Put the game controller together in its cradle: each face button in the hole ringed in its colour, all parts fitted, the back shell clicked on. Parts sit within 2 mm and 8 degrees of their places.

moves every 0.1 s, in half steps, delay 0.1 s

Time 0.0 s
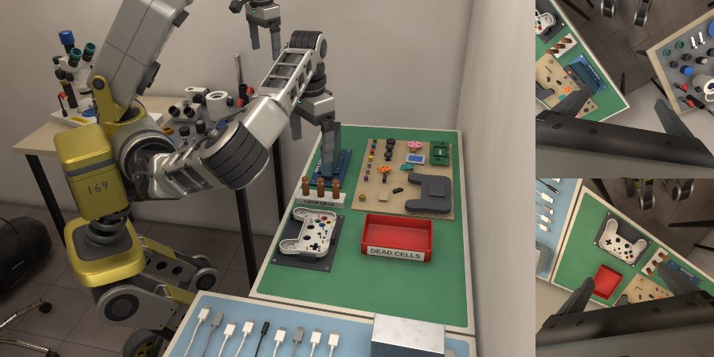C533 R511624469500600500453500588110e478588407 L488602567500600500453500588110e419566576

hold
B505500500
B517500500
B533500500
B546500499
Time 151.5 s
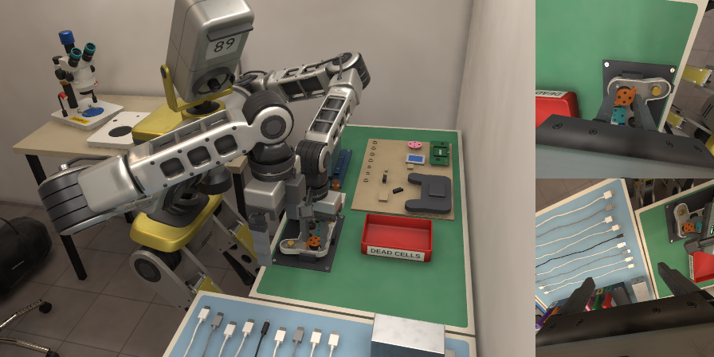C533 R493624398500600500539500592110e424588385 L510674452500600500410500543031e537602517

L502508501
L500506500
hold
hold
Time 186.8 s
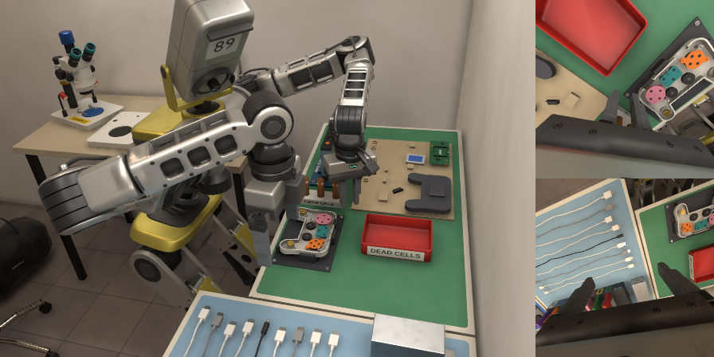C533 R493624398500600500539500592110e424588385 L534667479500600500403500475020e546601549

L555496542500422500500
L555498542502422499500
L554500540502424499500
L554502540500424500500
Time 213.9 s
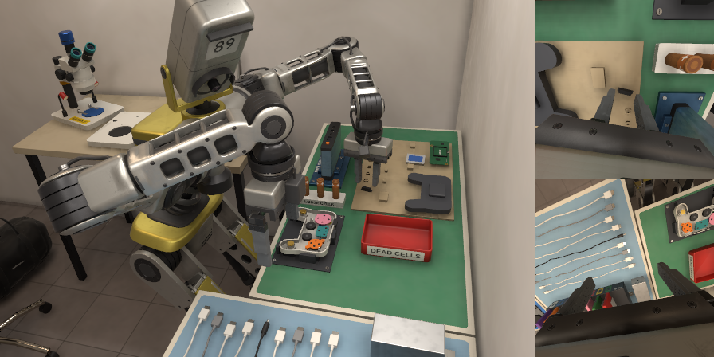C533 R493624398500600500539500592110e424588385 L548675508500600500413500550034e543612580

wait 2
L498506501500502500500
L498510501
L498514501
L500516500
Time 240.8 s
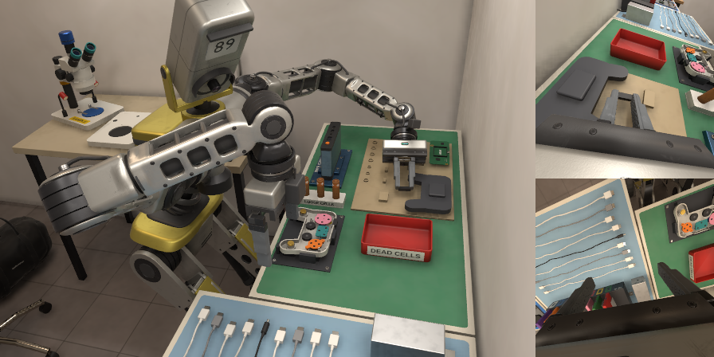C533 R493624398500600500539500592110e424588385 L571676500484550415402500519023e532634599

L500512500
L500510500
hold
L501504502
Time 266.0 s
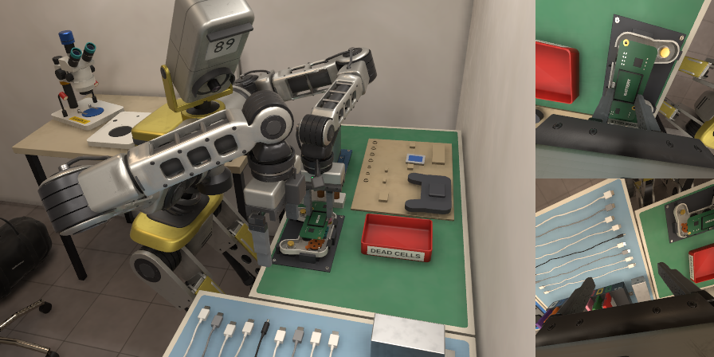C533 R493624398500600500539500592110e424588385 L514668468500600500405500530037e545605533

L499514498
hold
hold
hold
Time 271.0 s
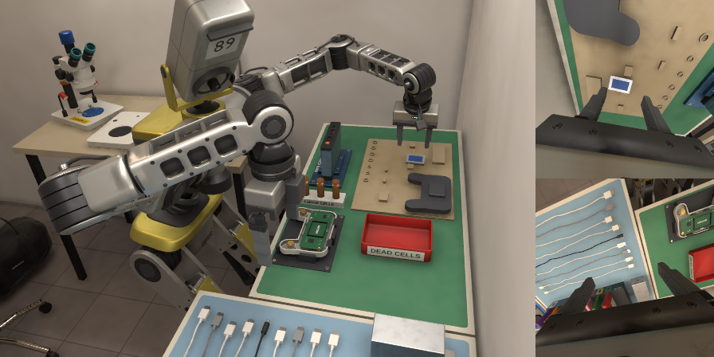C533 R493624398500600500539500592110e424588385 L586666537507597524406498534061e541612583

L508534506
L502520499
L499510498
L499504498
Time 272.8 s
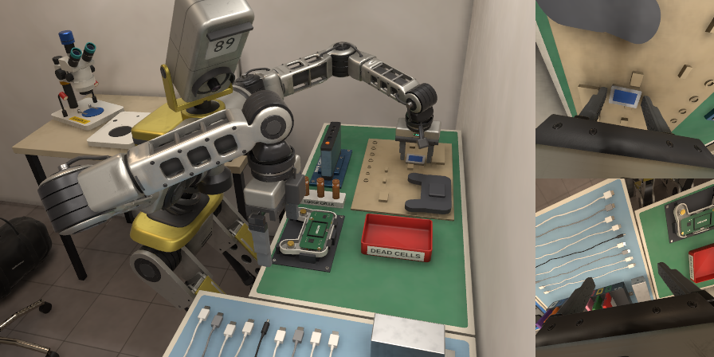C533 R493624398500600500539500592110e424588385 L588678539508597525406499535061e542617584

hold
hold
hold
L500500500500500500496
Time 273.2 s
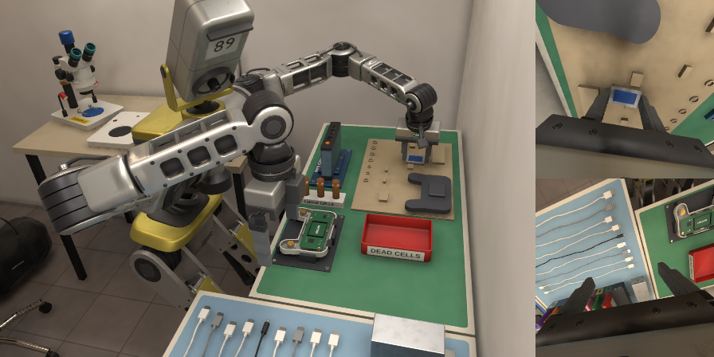C533 R493624398500600500539500592110e424588385 L588678539508597525406499535050e542617584

hold
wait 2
L500488500
L499472498499502498500
L493450490499506498500e496476501
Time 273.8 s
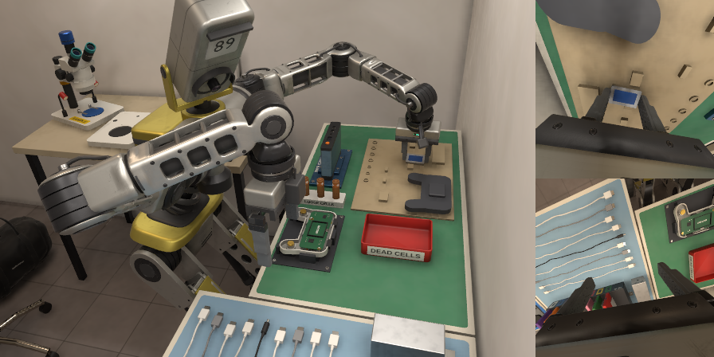C533 R493624398500600500539500592110e424588385 L588678539508597525406499535049e542617584

L479436479498512501500e496468499
L456432453496524501500
L435438432495538504500
L420450418494546506500
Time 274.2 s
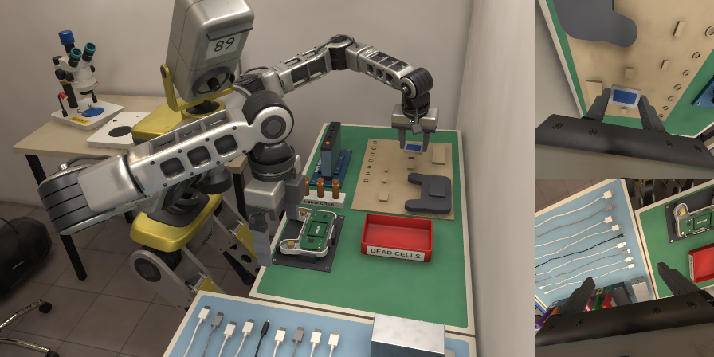C533 R493624398500600500539500592110e424588385 L583666534511597522410500544049e541611584

L414464411492550507500
L411478408494552506500
L409486407494552508500e513480454
L409492407494552508500
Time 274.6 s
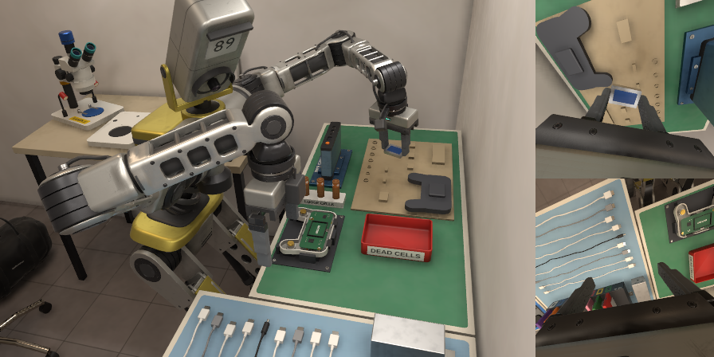C533 R493624398500600500539500592110e424588385 L566657516514598513432500573049e542607579

L409496409494552508500
L407502409495552510500
L407504407497552511500
L407510407497552511500e508494412
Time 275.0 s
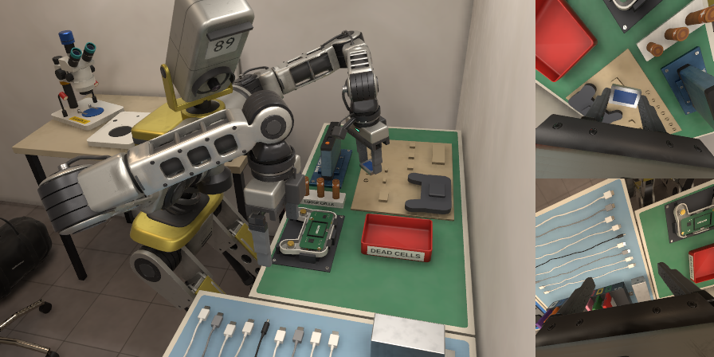C533 R493624398500600500539500592110e424588385 L546656496511599505464500593049e546604565

L407514409497552509500
L408520413499552509500
L413526416499550511500
L426532429500542508500
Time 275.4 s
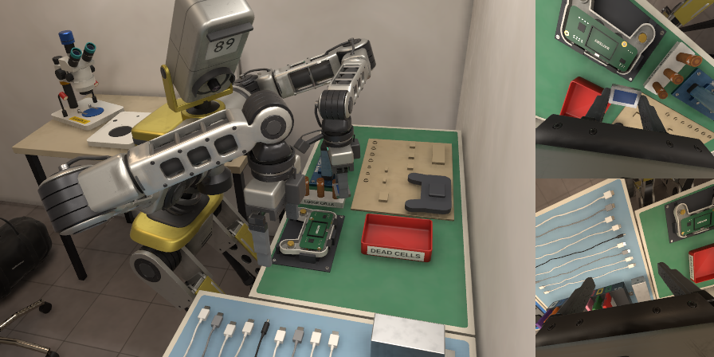C533 R493624398500600500539500592110e424588385 L526659477505600501503499600049e547604545

L443534444500532506500
L464534465499520504500
L482532482499510502500
L494524494500504500500
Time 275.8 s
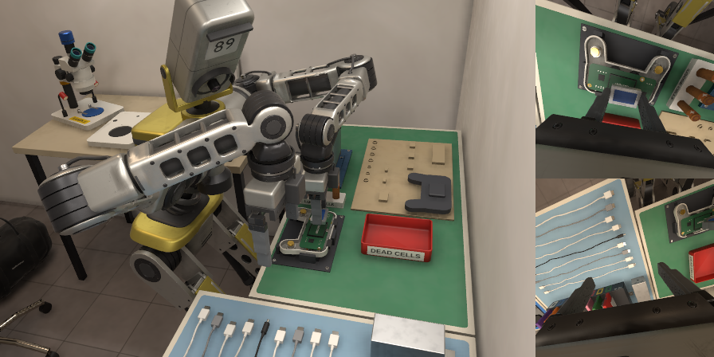C533 R492624398500600500539500592110e424588385 L513666465500600500527500596049e545609529

L498514499
L500506500500500500500
hold
hold
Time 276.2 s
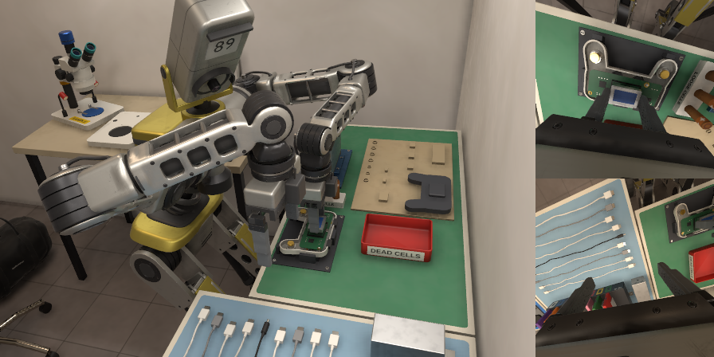C533 R493624398500600500539500592110e424588385 L512670464500600500529500596049e545611528

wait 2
L500504500
L500508500
L500510500
L499510498
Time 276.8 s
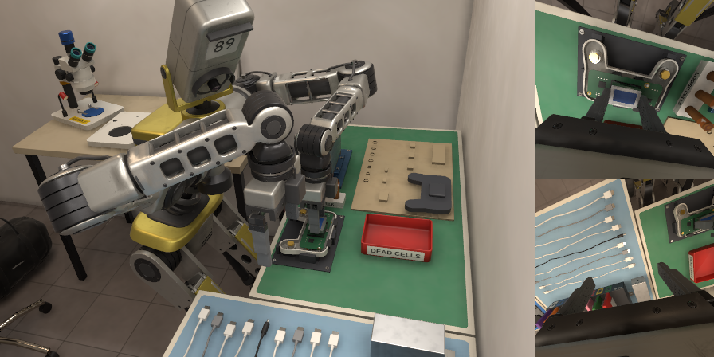C533 R493624398500600500539500592110e424588385 L512671464500600500529500596049e545611528

L499510498
L500508500
hold
L500502500
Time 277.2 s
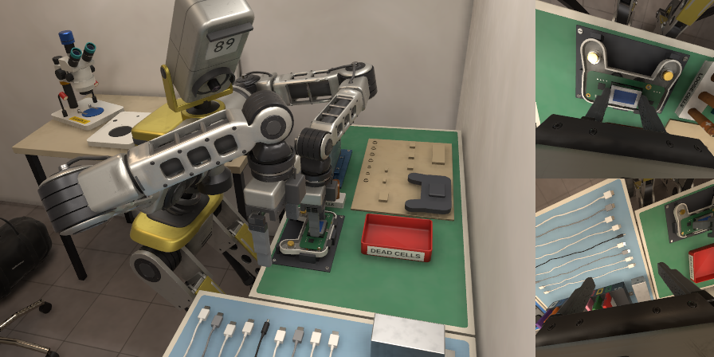C533 R493624398500600500539500592110e424588385 L512672464500600500529500596049e545612528

hold
hold
hold
L500500500500500500490
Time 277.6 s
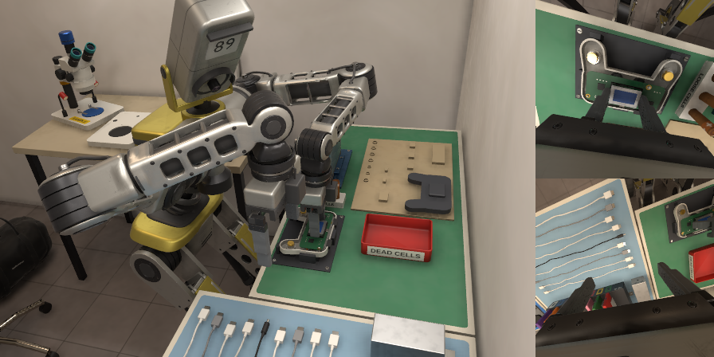C533 R493624398500600500539500592110e424588385 L512673464500600500529500596049e545613528

hold
L500500500500500500510
L500500500500500500504
hold
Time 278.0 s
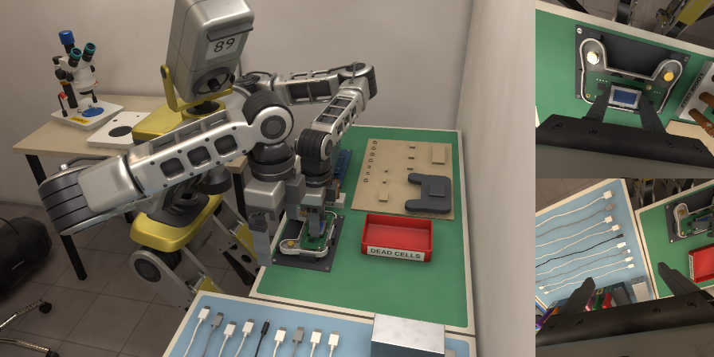C533 R493624398500600500539500592110e424588385 L512673464500600500529500596057e545613528

hold
L500498500
L500492500
L505482503
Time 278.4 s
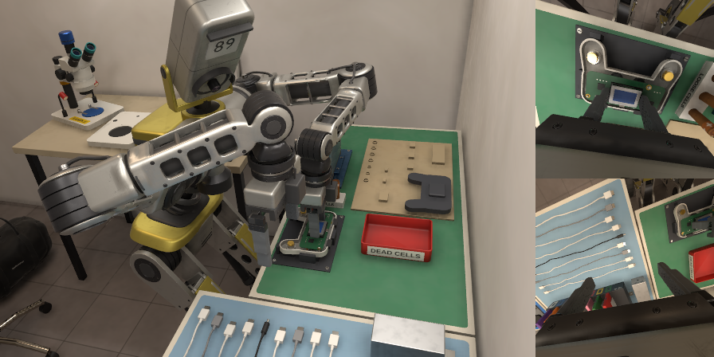C533 R493624398500600500539500592110e424588385 L512673464500600500529500596053e545613528

L514470506
L536466514
L560468524
L579474532500500500510
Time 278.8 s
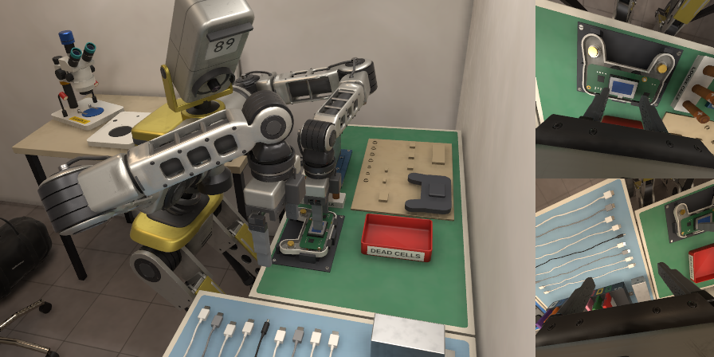C533 R492624398500600500539500592110e424588385 L517666466500600500529500596053e546610534

L596478540
L607482542e509498564
L610488546e506498561
L610492546
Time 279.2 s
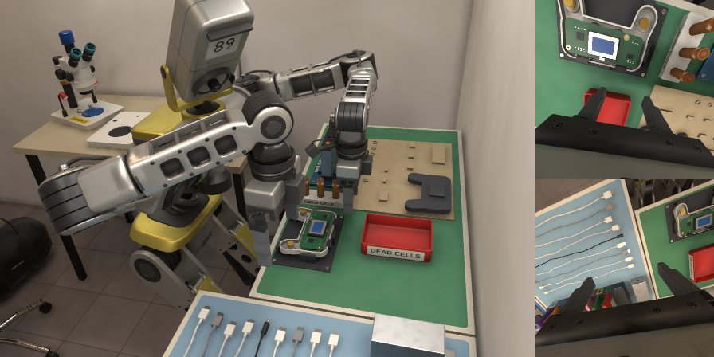C533 R493624398500600500539500592110e424588385 L535662473500600500529500596063e548610544

L610496546
L610502546
L610504544
L608508544
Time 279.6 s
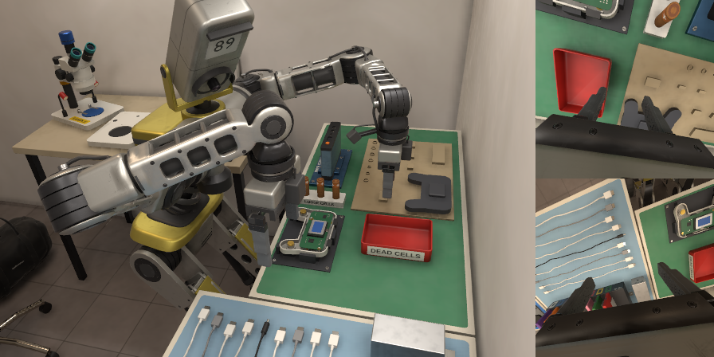C533 R493624398500600500539500592110e424588385 L559661482500600500529500596063e549611554

L608514544
L598518541
L581522534
L557526522
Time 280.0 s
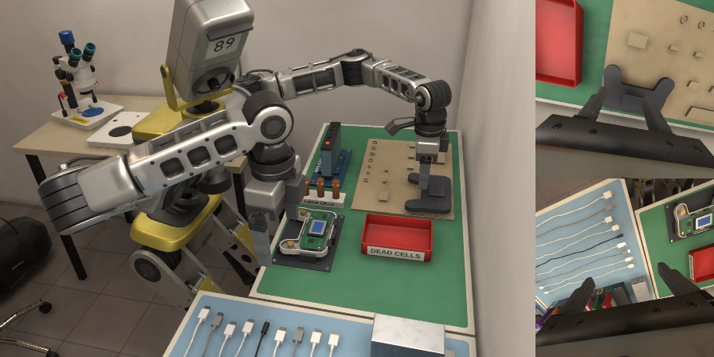C533 R493624398500600500539500592110e424588385 L581664492499600500529500596063e549614556

L533528513
L516524505
L506516500
L502510499
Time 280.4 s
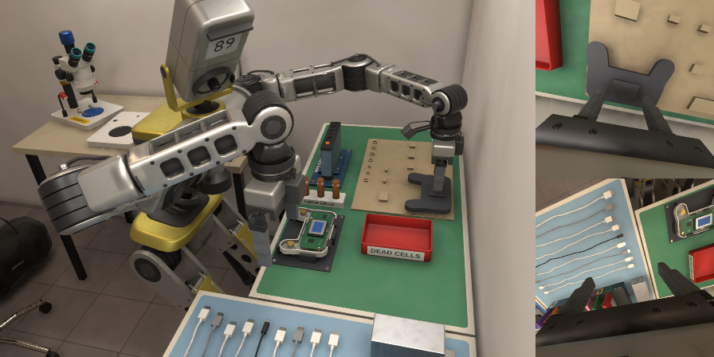C533 R493624398500600500539500592110e424588385 L590669495500600500529500596063e549617555

hold
hold
hold
hold
hold
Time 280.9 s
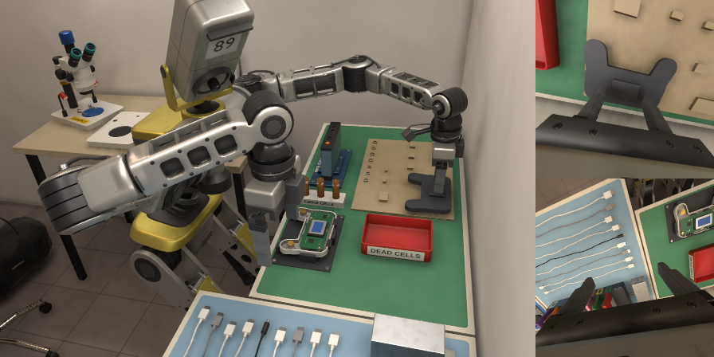C533 R493624398500600500539500592110e424588385 L590671495500600500529500596063e549618555

L498506499
L498512499
L498518501
L500520500
L500518500
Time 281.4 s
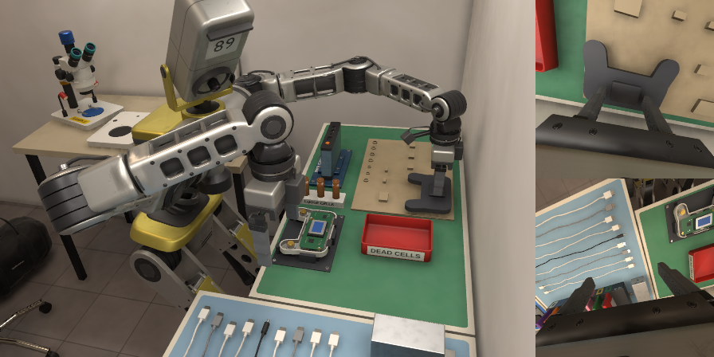C533 R493624398500600500539500592110e424588385 L590673495500600500529500596063e549619555

L500512500
L500508500
hold
L500502500
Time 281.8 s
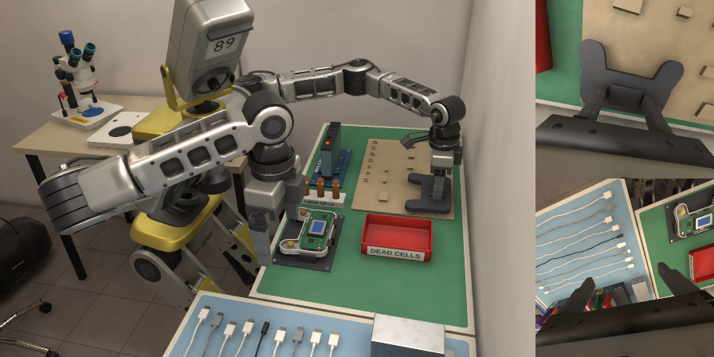C533 R493624398500600500539500592110e424588385 L590676495500600500529500596063e550620555

L500500500500500500490
hold
hold
hold
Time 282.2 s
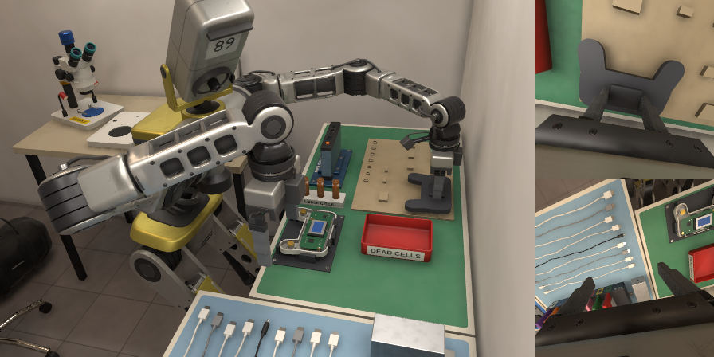C533 R493624398500600500539500592110e424588385 L590676495500600500529500596054e550620555

L500500500500500500495
hold
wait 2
L500488500
L498474499
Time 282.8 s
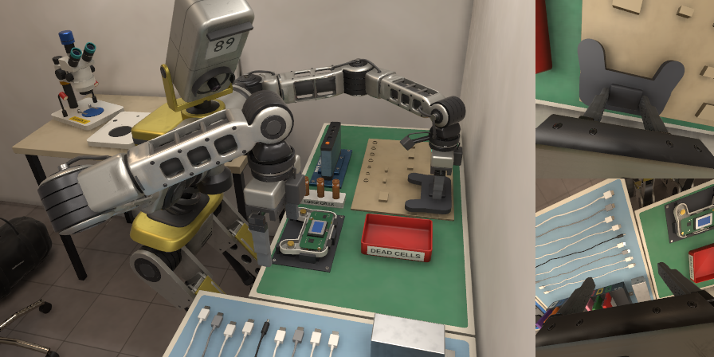C533 R493624398500600500539500592110e424588385 L590676495500600500529500596053e550620555

L486456494
L469448487
L440446475
L414450464e495466504
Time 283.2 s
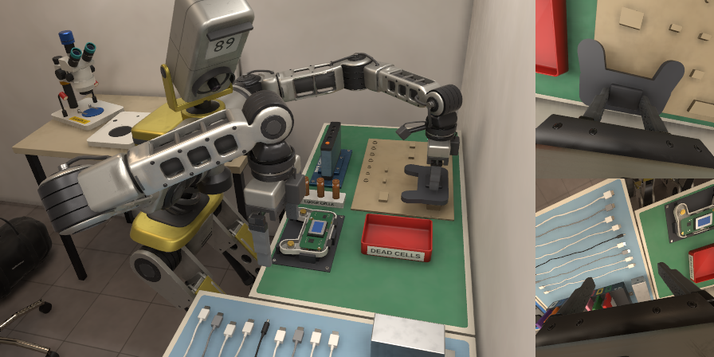C533 R493624398500600500539500592110e424588385 L583665492500600500529500596053e549615556

L398458460
L395466457
L392474456
L392478456
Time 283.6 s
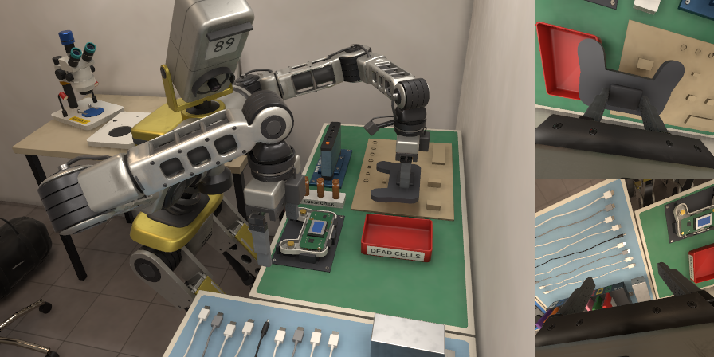C533 R493624398500600500539500592110e424588385 L564658485501600500529499596053e548610555

L392482456
L392488456
L392494454
L392500454e489482445
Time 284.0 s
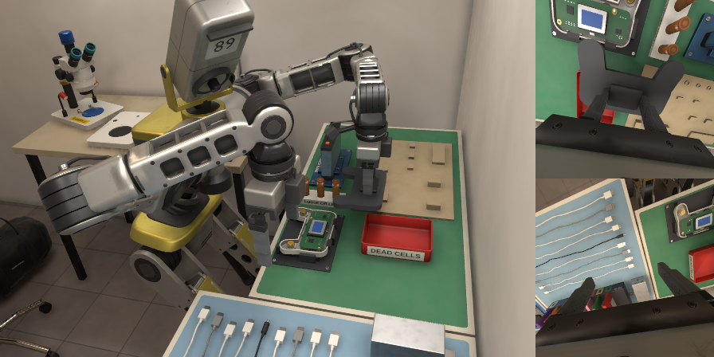C533 R493624398500600500539500592110e424588385 L541655475501600501529499596053e548607548

L392510456
L398520460
L417532467
L440542476
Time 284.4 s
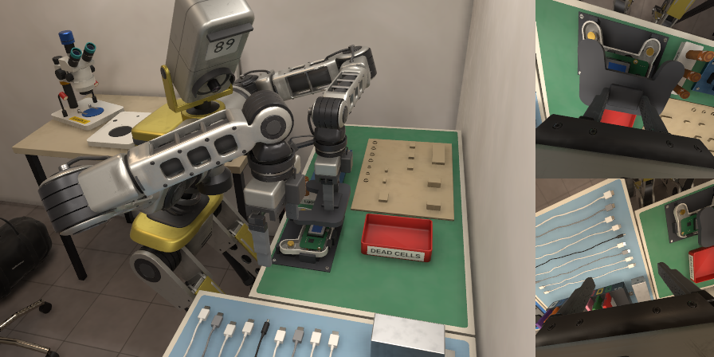C533 R492624398500600500539500592110e424588385 L517659466501600501529499596053e544605532

L466542485
L486536494
L498524499
L500514500
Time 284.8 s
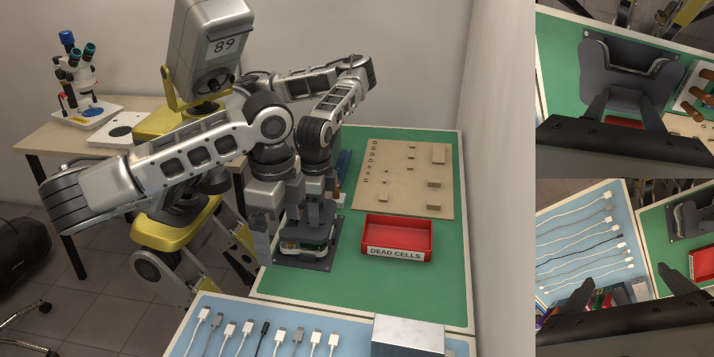C533 R493624398500600500539500592110e424588385 L512666464500600500529500596053e544608528

hold
hold
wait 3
L500504500
L500510500500502500500
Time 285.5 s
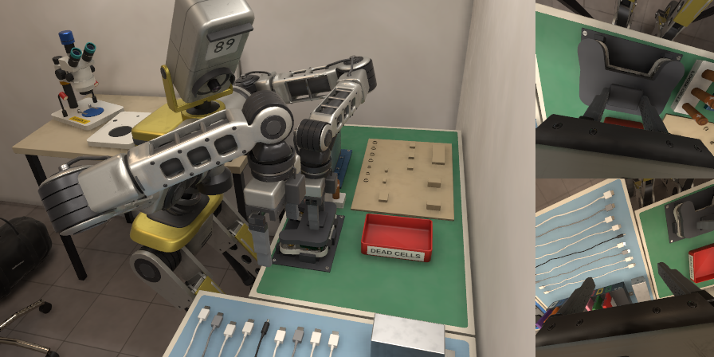C533 R493624398500600500539500592110e424588385 L512667464500600500529500596053e544609528

L500514500
L499514498
L498512499
L498508501
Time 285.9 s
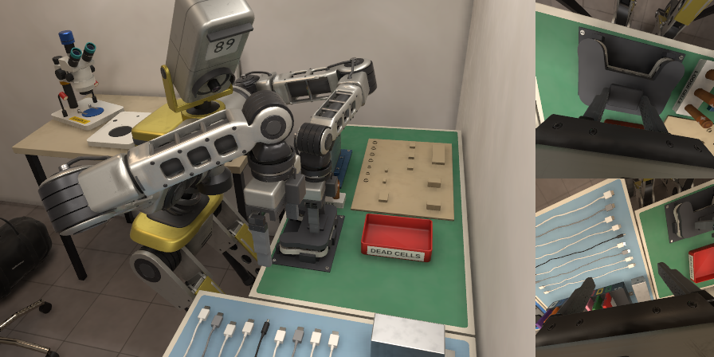C533 R493624398500600500539500592110e424588385 L512670464500600500530500595053e544610528

L500506500
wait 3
L500506500
L500510500
L500514500
L500520500
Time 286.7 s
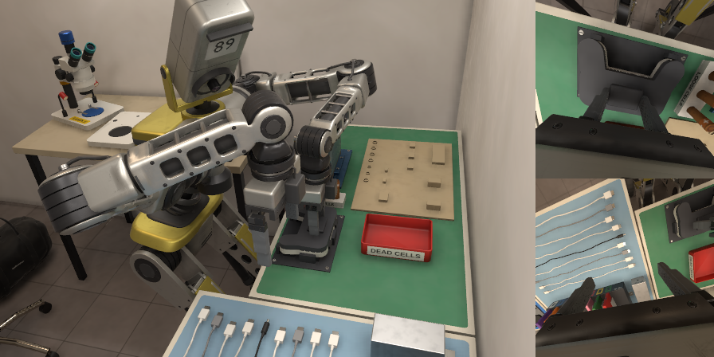C533 R492624398500600500539500592110e424588385 L512671464500600500530500595053e544611528

L500524500
L500528500
L500530500
L500532500
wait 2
